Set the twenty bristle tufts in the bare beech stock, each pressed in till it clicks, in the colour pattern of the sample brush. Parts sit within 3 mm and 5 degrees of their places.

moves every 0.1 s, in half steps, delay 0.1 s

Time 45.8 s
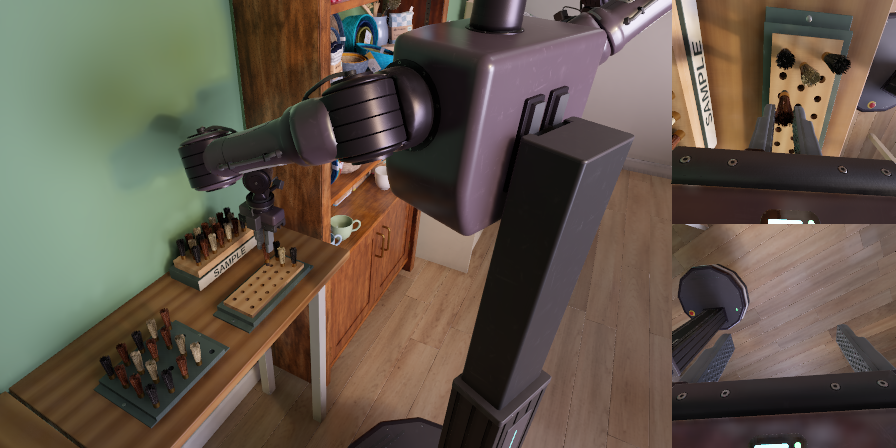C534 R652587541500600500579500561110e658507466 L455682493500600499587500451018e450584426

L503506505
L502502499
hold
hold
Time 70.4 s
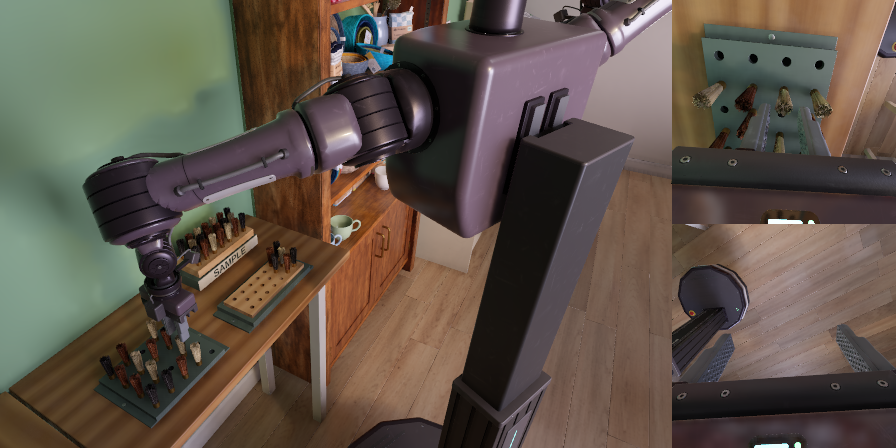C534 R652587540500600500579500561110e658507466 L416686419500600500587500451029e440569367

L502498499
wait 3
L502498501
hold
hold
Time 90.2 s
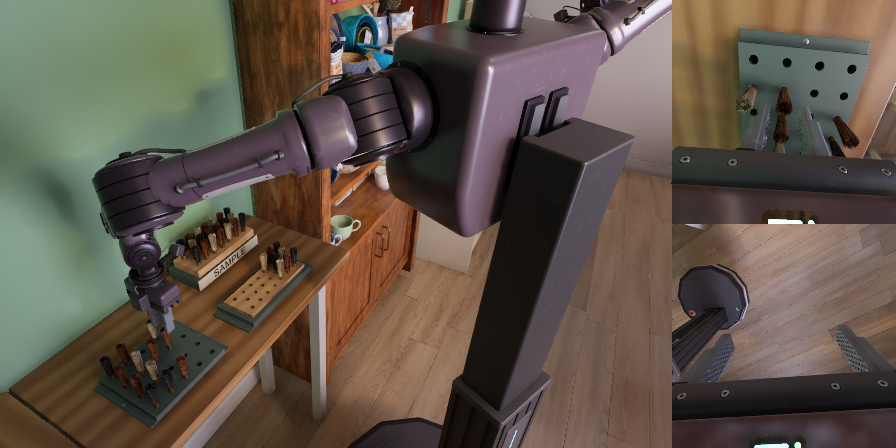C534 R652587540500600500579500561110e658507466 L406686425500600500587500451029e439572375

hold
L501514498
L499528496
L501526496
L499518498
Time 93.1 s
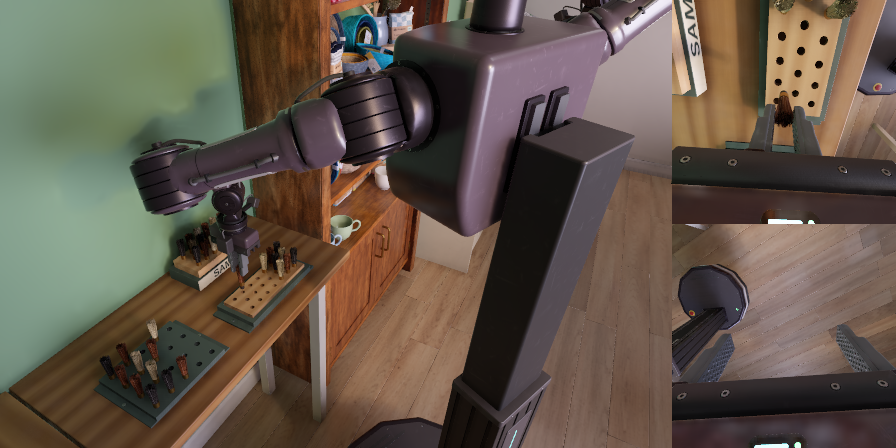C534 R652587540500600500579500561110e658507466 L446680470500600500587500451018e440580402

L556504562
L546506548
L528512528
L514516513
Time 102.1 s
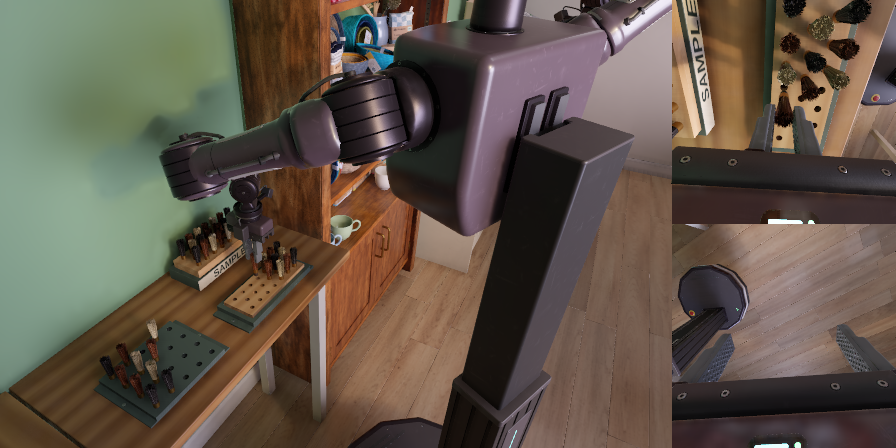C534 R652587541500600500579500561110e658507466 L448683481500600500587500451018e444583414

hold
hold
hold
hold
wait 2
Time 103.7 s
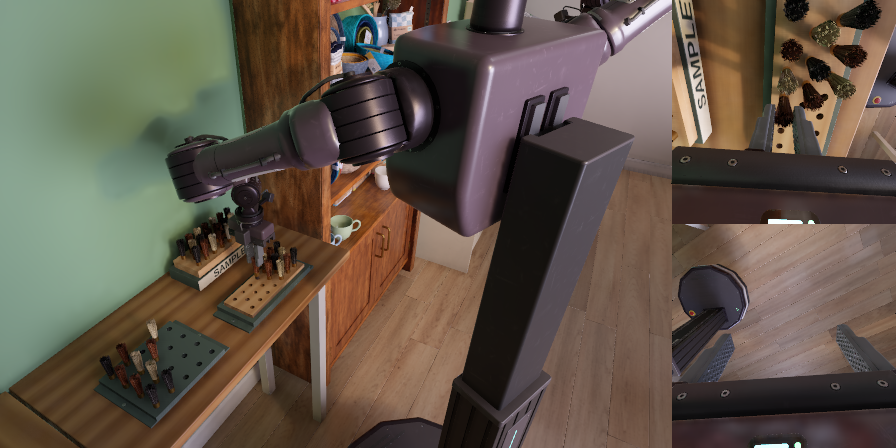C534 R652587541500600500579500561110e658507466 L448687482500600500587500451018e446585415

L499520498
L499520496
L499522496
hold
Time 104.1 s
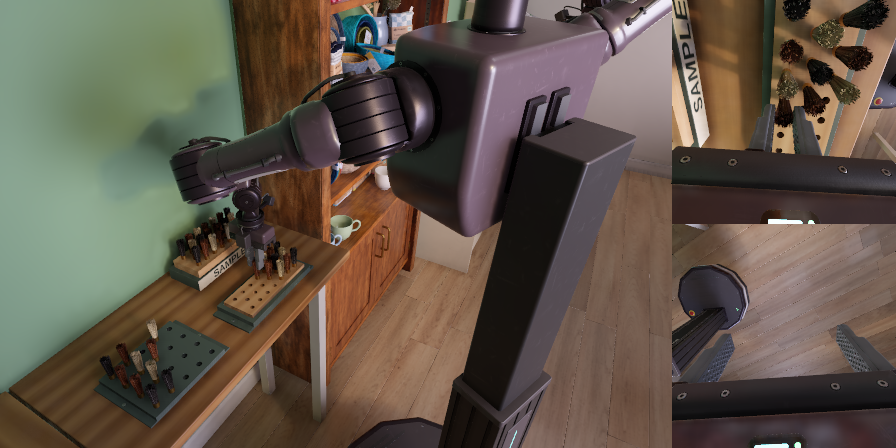C534 R653587540500600500579500561110e658507466 L448689482499600500587501451018e447586416

hold
hold
L499508496
L499500496500500500510
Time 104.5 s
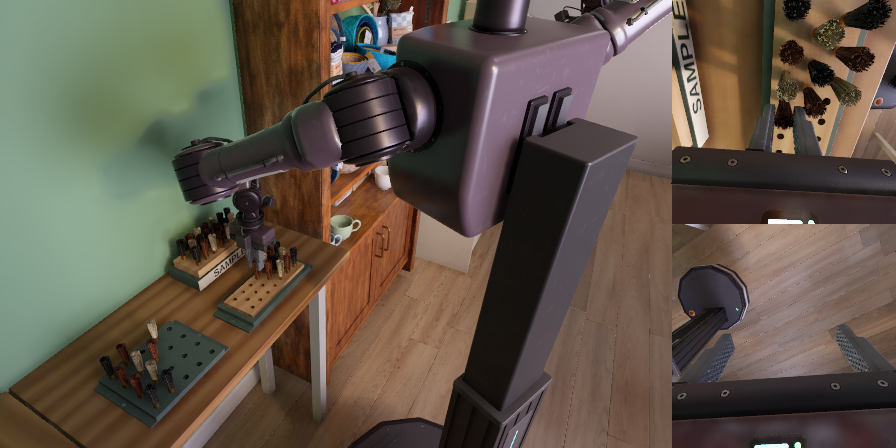C534 R652587540500600500579500561110e658507467 L448690482500600500587500451018e447586416

L499498496500500500505
hold
hold
L501494496
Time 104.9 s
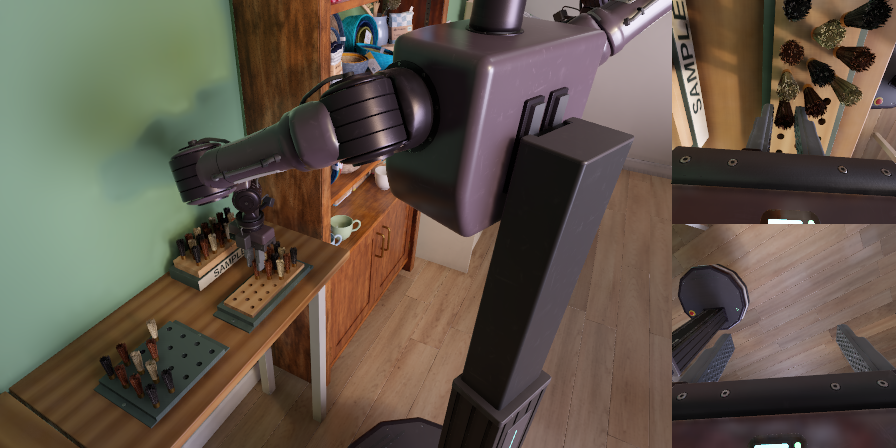C534 R652587541500600500579500561110e658507466 L448690482500600500587500451023e446586416

L501480496
L499460496
L495438491
L489428482500500500506
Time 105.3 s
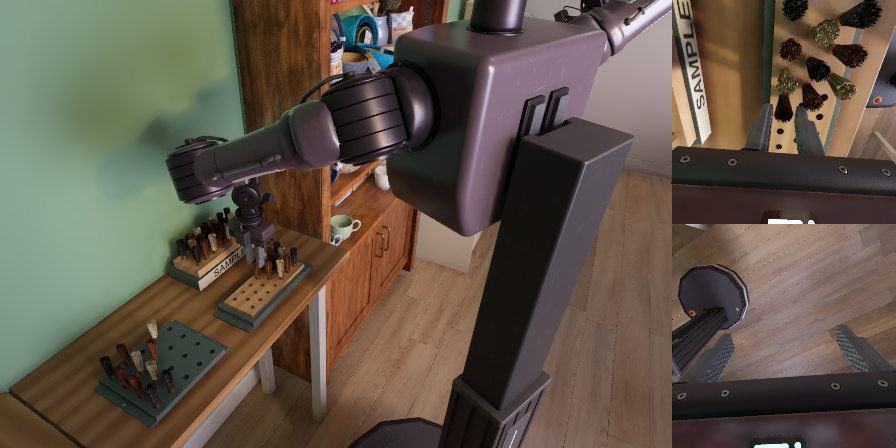C534 R652587541500600500579500561110e658507466 L448681481500600500587500451023e444583413

L469450453
L449480425
L439502411e481480429
L436510409e486480431
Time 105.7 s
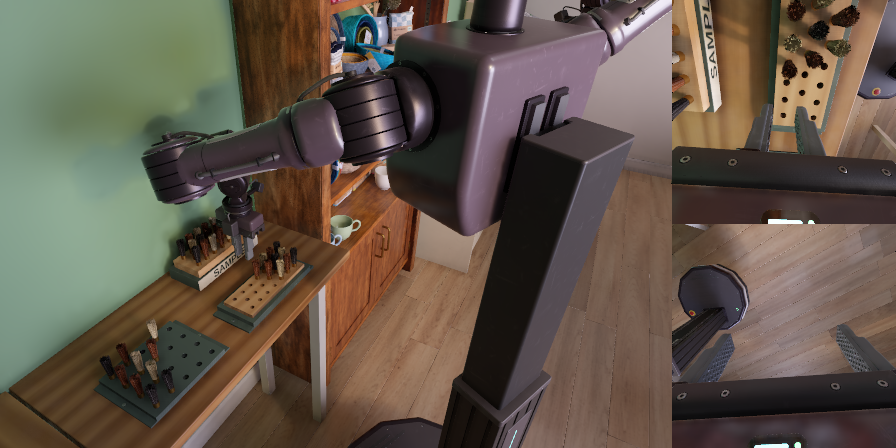C534 R652587541500600500579500561110e658507466 L440675470499600500587500451029e439577399

L439512411e492484432
L439514411e497486435
L439512413e498484440
L439512411
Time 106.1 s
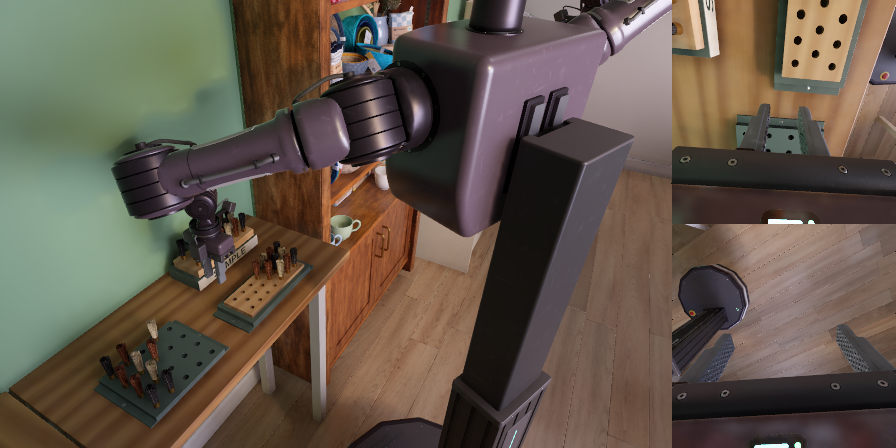C534 R652587540500600500579500561110e658507466 L426678451500600500587500451029e438574384

L437512411
L437514411
L440514415
L445514419
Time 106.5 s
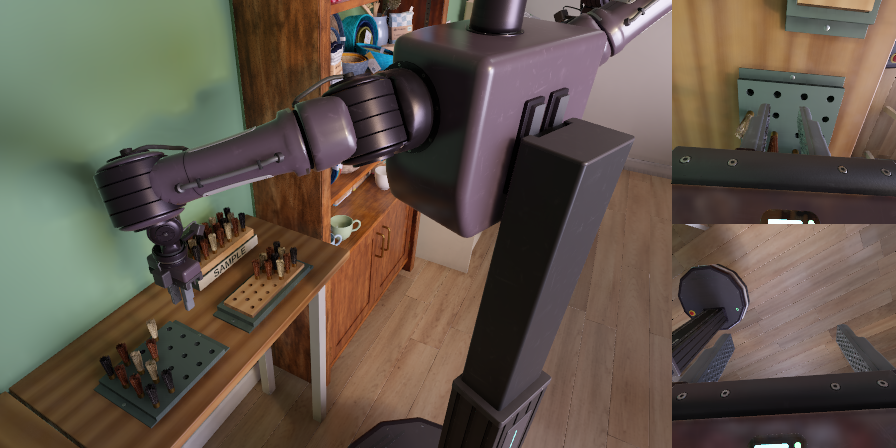C534 R652587540500600500579500561110e658507466 L412681431500600500587500451029e439571374

L453514432
L463516446
L476514465
L488514480
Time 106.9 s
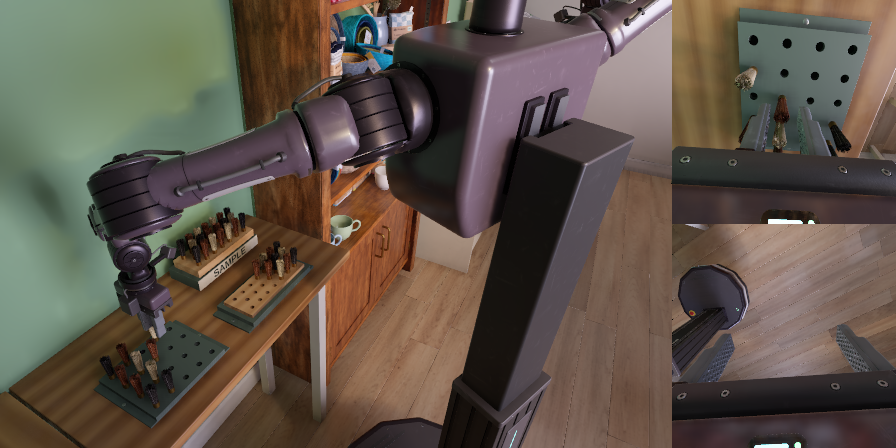C534 R652587540500600500579500561110e658507466 L402684418500600500587500451029e439571371

L495508491
hold
L502498499
hold
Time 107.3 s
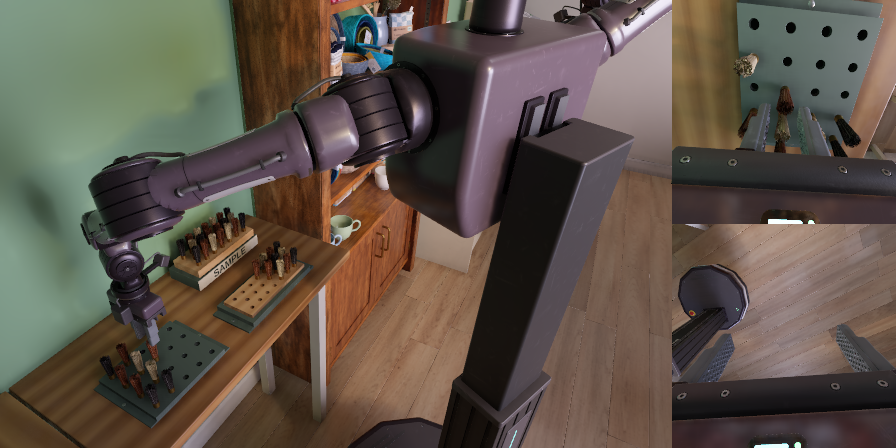C534 R652587540500600500579500561110e658507466 L401686416500600500587500451029e440571371

hold
hold
hold
L502500499
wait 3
L501512498
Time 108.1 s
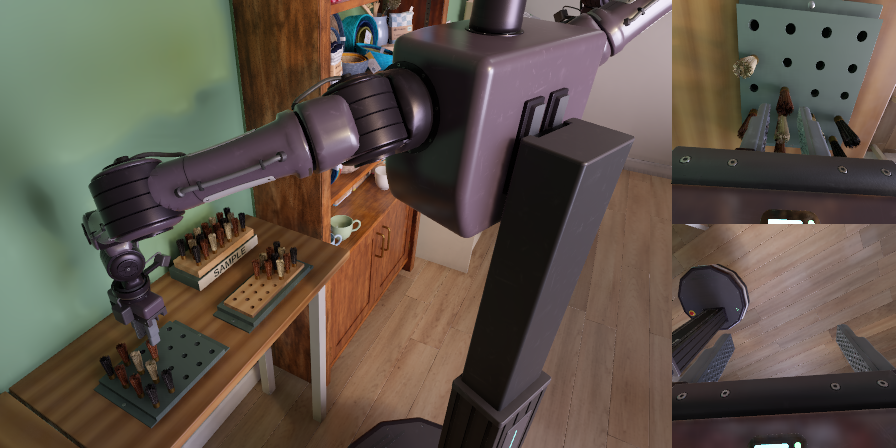C534 R652587540500600500579500561110e658507466 L401686416500600500587500451029e440571371

L501526498
L503526497
L501518498
L502510499
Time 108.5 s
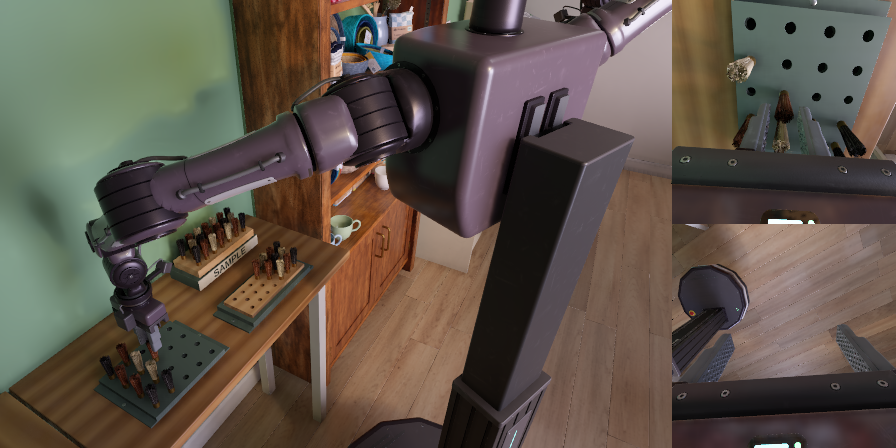C534 R652587540500600500579500561110e658507466 L401691416500600500587500451029e440574373

hold
L501500498
L499500498500500500471
hold
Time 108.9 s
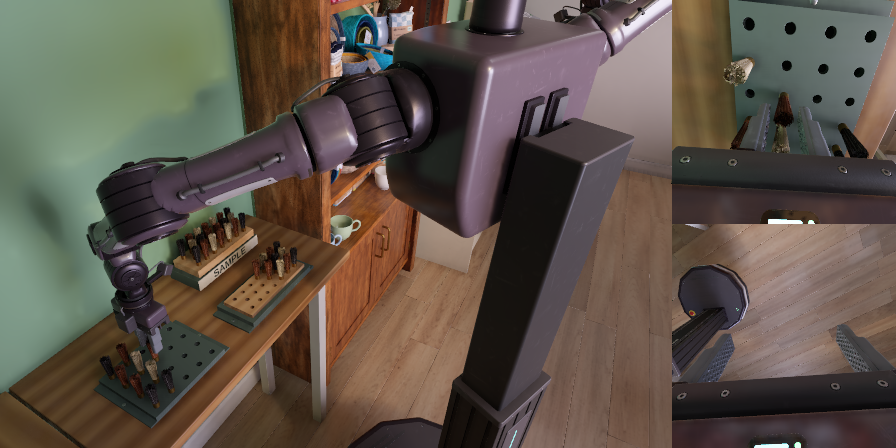C534 R652587540500600500579500561110e658507466 L401692416500600500587500451029e440575374

L502498499
hold
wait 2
L501496498
L501480498
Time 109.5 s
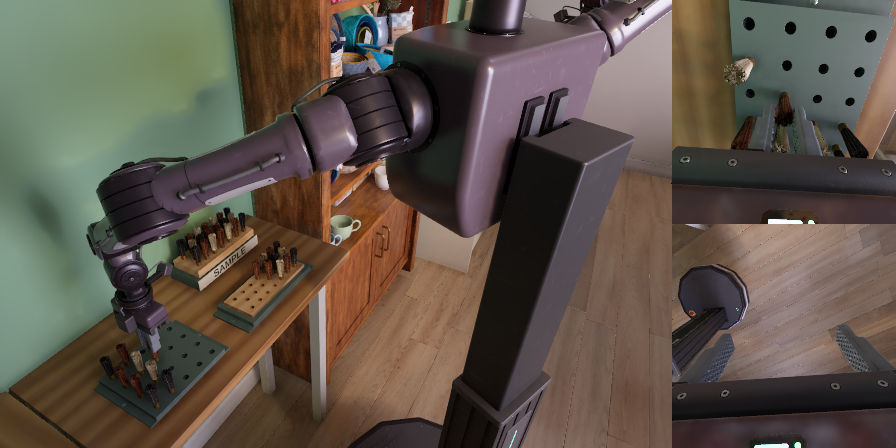C534 R652587540500600500579500561110e658507466 L401692416500600500587500451018e440574374

L502462501
L513444511
L529438523e499470482
L550458547e496484501
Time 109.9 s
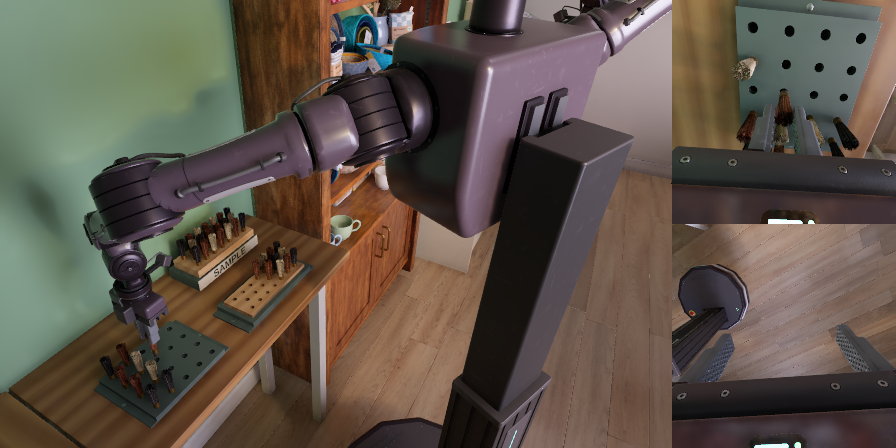C534 R652587540500600500579500561110e658507466 L403683418500600500587500451018e440569369

L568486567e495504520
L576500575500500500500e494514531
L576500575
L577502572
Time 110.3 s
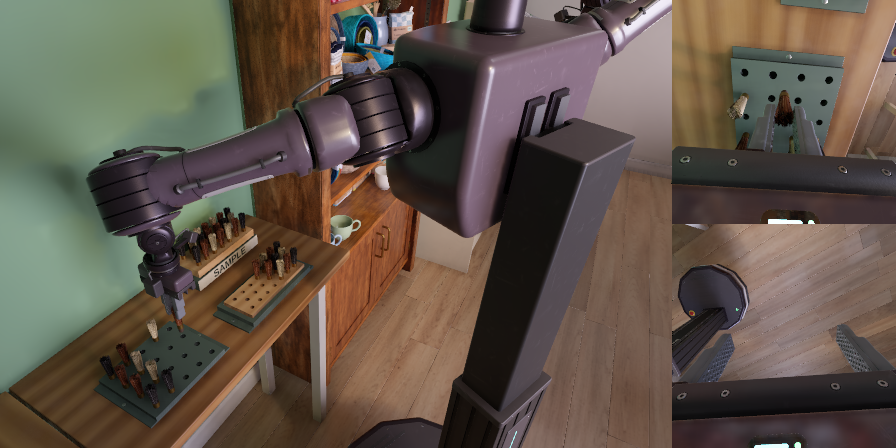C534 R652587540500600500579500561110e658507466 L418679433499600500587500451018e439571374

L577502570
L577500572
L576500573
L576502573
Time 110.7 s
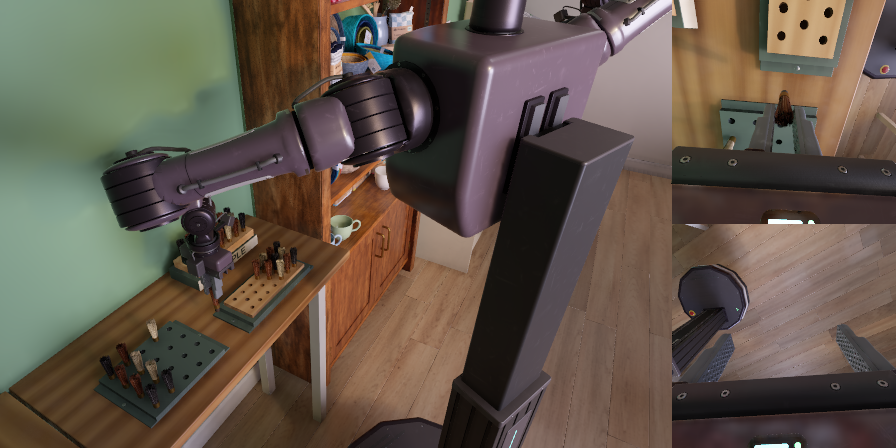C534 R652587540500600500579500561110e658507466 L435680449500600500587500451018e438576385

L576502573e505520573
L573504570
L568504567
L558506555
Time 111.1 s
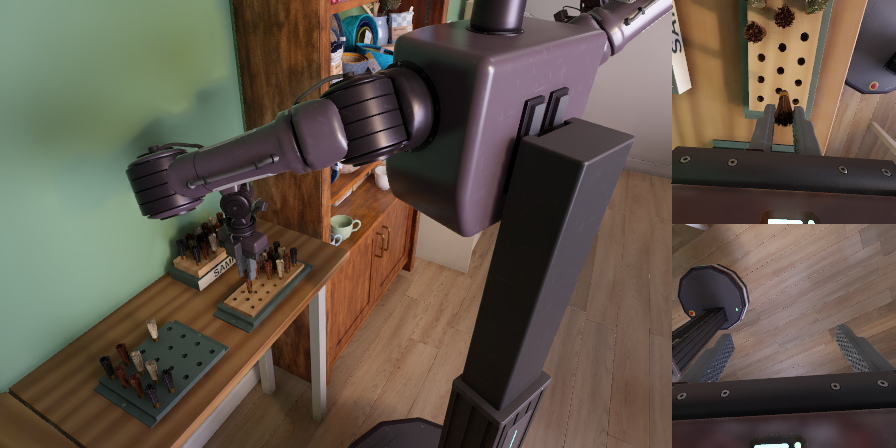C534 R652587541500600500579500561110e658507466 L451681465499600500587500451018e441581401

L547508543
L530510527
L516512512
L505508503
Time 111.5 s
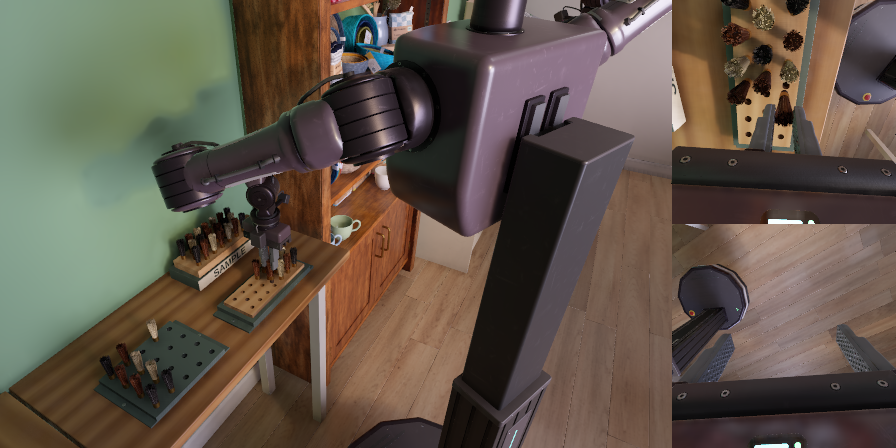C534 R652587541500600500579500561110e658507466 L460683474499600500587500451018e444585409

hold
hold
hold
hold
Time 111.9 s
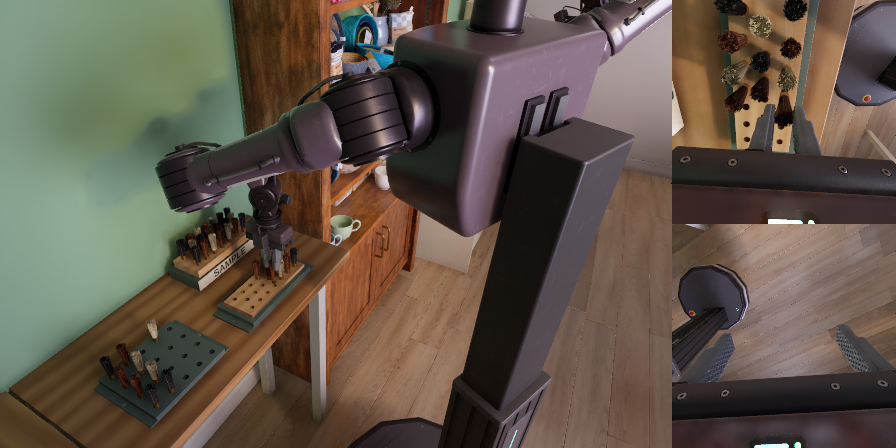C534 R652587540500600500579500561110e658507466 L460684475500600500587500451018e444585409

hold
hold
L499498496
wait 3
L499506498
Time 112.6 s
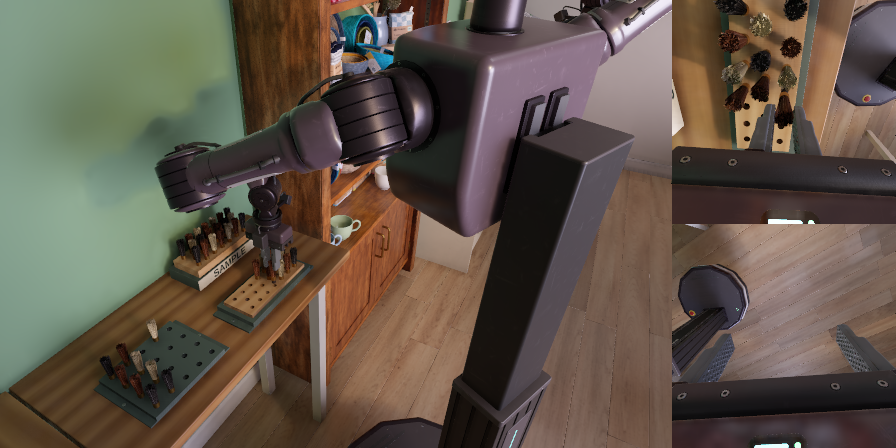C534 R652587540500600500579500561110e658507466 L460683475500600500587500451018e444585409

L501512498
L501514498
L499514498
L499516496
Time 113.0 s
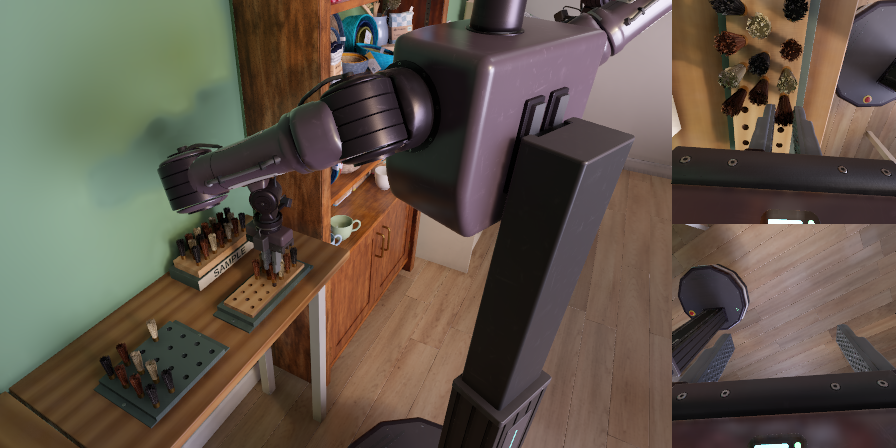C534 R652587540500600500579500561110e658507466 L460686475500600500587500451018e444586409

L499520496
L501522496
L501522496
L499522496
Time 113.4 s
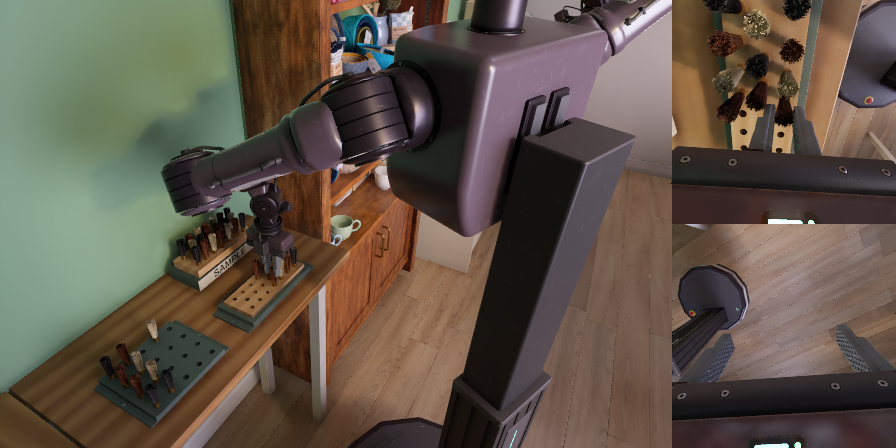C534 R652587540500600500579500561110e658507466 L460689475499600500587501451019e445587410

hold
hold
hold
L499508496
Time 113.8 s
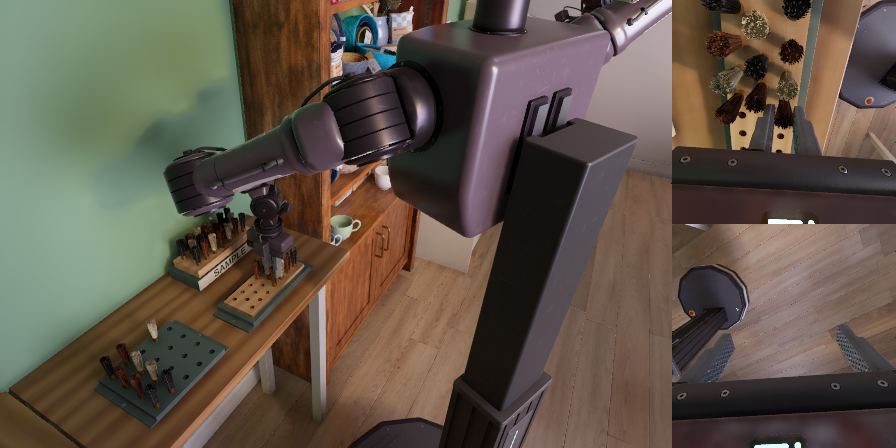C534 R652587540500600500579500561110e658507467 L460690475500600500587500451018e445587410

L499500496500500500510
L499498496500500500505
hold
hold
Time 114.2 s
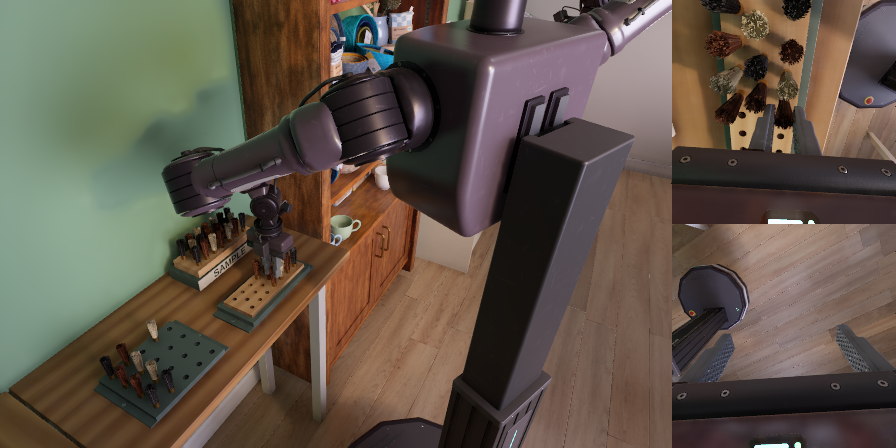C534 R652587541500600500579500561110e658507466 L460690475500600500587500451028e445587409

L499494498
L499480498
L499460496
L494436491
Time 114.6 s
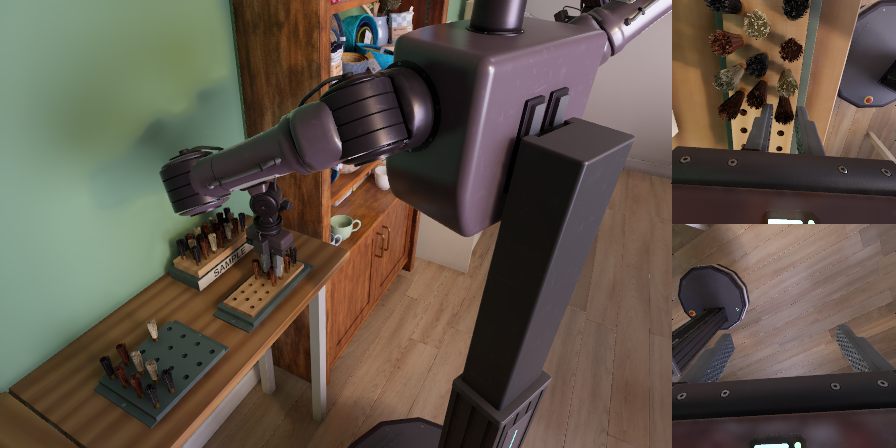C534 R652587541500600500579500561110e658507466 L460685475500600500587500451023e444586409

L483426482500500500506
L456450460e477464461
L430480438
L416500427
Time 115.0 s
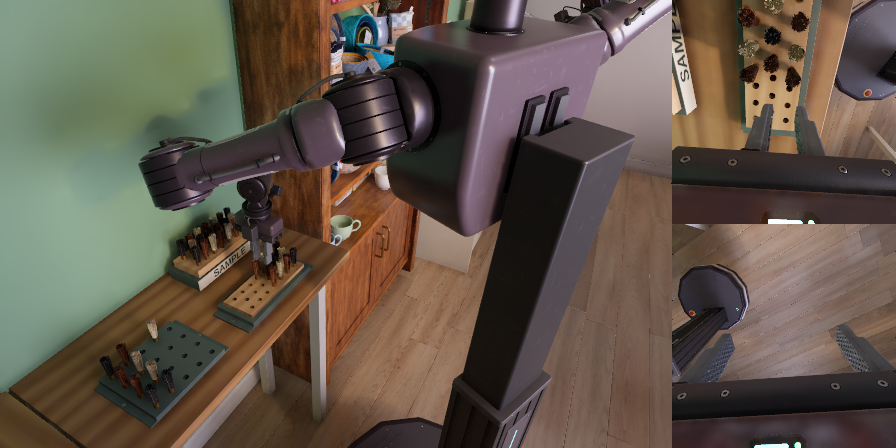C534 R652587541500600500579500561110e658507466 L451675467499600500587501451023e439578399

L416508425
L416512425
L416512427
L415510430
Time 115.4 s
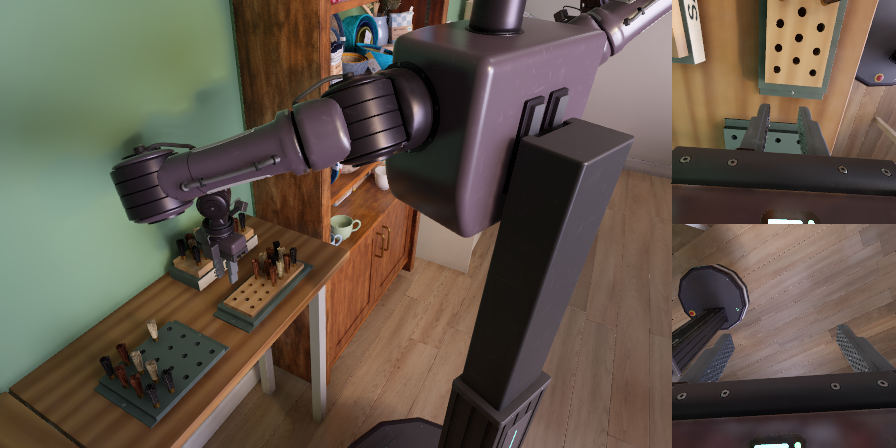C534 R652587540500600500579500561110e658507466 L432677451500600500587500451029e438575385

L414510428
L416510425
L416510425e500484477
L416510427
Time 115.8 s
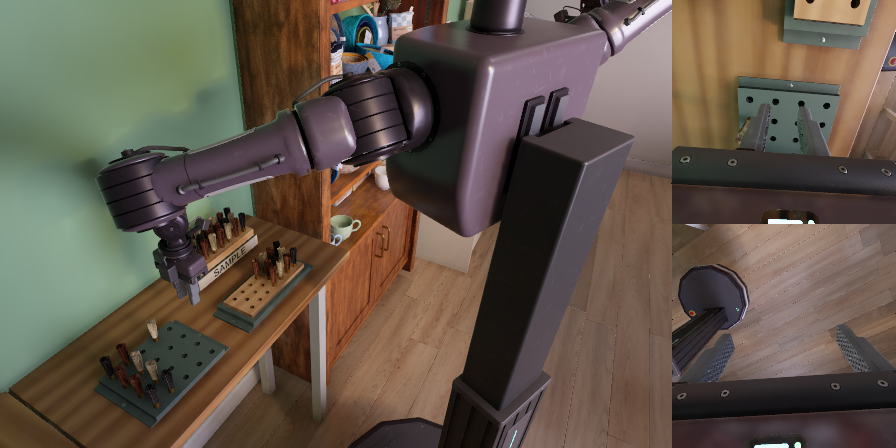C534 R652587540500600500579500561110e658507466 L413679435500600500587500451029e438571377

L415510430
L419514431
L424514433
L437514444
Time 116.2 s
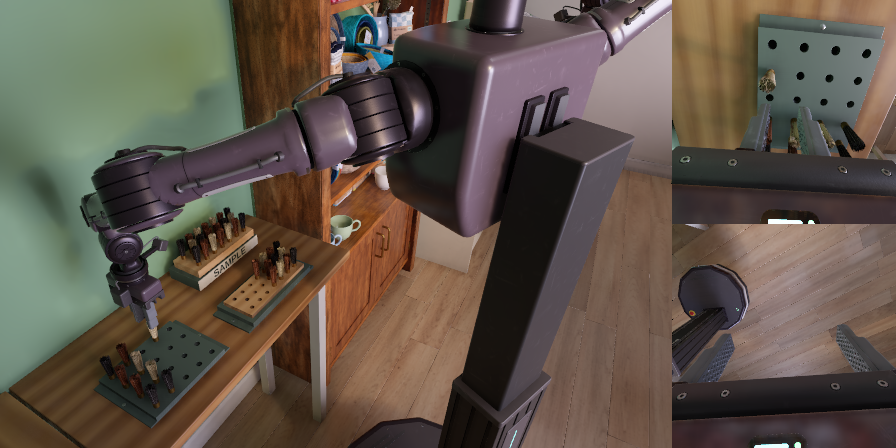C534 R652587540500600500579500561110e658507466 L394682420500600500587500451029e438572376

L451512457
L467512470
L483512482
L494508493
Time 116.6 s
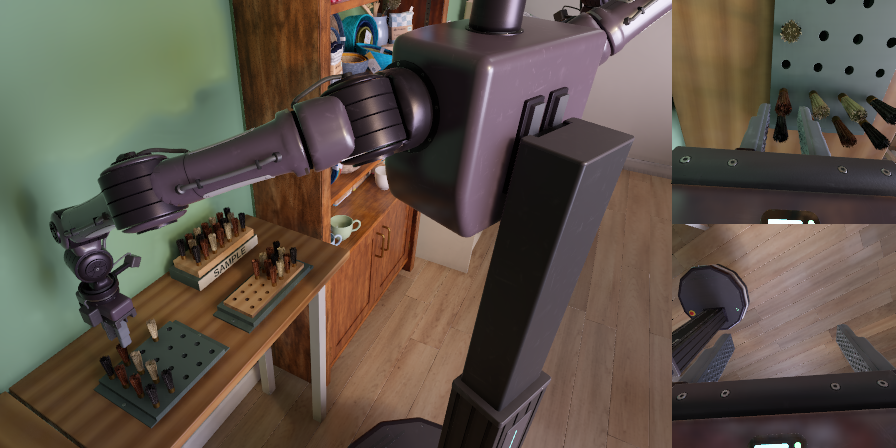C534 R652587540500600500579500561110e658507466 L386685413500600500587500451029e438574380

L499502498
hold
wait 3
L504498499
L504498501
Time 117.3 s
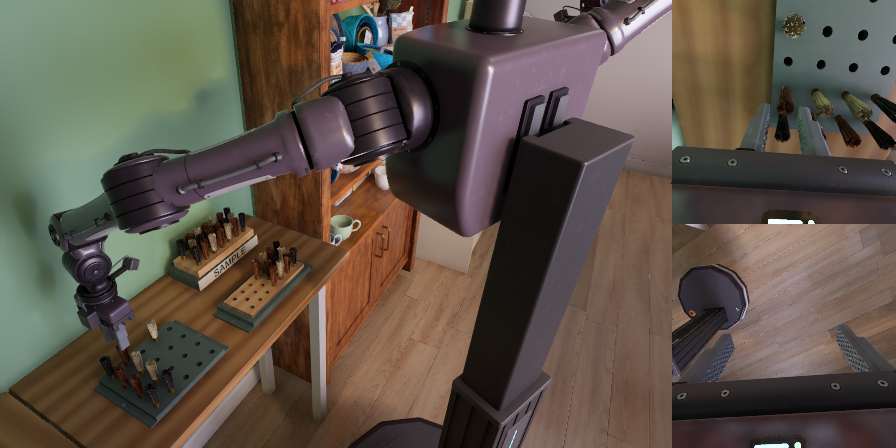C534 R652587540500600500579500561110e658507466 L386686413500600500587500451029e439574380

hold
L502500499
hold
L501502498
L501512498
